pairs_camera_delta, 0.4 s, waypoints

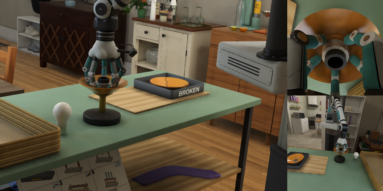R -136 -41 1611, -6 96 28, -93 4 -36, 64, tips 0 -40 147, 38 -12 146, 24 32 146, -24 32 147, -38 -12 147. Camera 554, 7 -96 -28

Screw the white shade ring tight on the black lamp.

position x=+0 y=+0 z=+0 rotation rx=+3.3 ry=-44.7 rz=-13.0 thumb thumb_x=+0 thumb_y=-1 thumb_z=+0 index index_x=+0 index_y=+0 index_z=+0 middle middle_x=+0 middle_y=+0 middle_z=+0 ring ring_x=-1 ring_y=+1 ring_z=+0 little little_x=+0 little_y=+0 little_z=+0
